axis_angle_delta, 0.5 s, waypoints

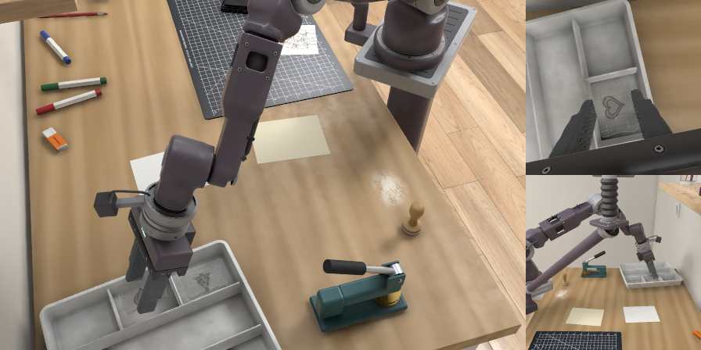R 695 -179 60, 30 -22 -93, -58 -81 0, 46. Camera 981 194 824, -56 -32 -76, -49 87 -1

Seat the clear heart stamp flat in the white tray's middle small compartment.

position: -0.3 -0.1 -0.7; rotation: 0.63 0.35 -0.69 0.7; gripper: 3.6
